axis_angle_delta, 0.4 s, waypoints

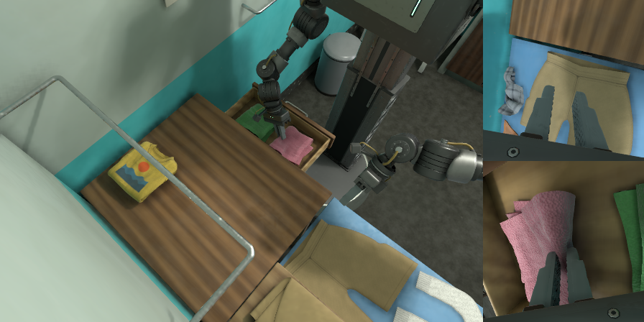R 264 -143 712, 12 50 -86, 3 -86 -50, 9. L 447 228 999, 64 -12 -76, -76 -2 -64, 22. Base. Camera 881 259 1882, -32 -33 -89, -70 71 -2

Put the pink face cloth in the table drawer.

right position: 0.0 -1.8 -1.1; gripper: 0.5
left position: 0.0 0.0 0.0; rotation: -0.13 -0.37 -0.92 0.1
base: 0.0 0.0 0.0
